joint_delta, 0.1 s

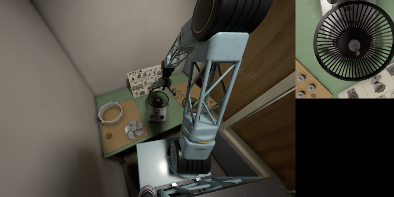R joints 10 22 6 122 -1 37 -70, 592 -38 1022, 0 3 -100, 40 92 2, 152, tips 0 -113 162, 30 110 165, 0 110 165, -30 109 166. Torso joints 555. Base. Camera 14 192 1700, 61 -10 -78, -16 -99 0

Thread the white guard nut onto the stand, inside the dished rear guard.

R544505498499499498445500t500512509i500489508m500490507r500489508 B500500500
